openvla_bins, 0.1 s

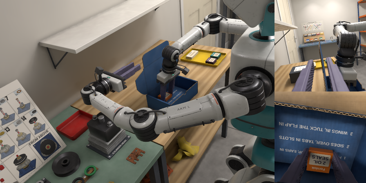R 154 24 1240, 2 76 65, -68 49 -55, 53. L -11 -113 1077, 68 -50 54, 72 29 -63, 29. Base. Camera 761, -15 -82 -56

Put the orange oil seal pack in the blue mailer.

129 130 130 128 128 128 135 128 128 128 128 128 128 58 128 128 128
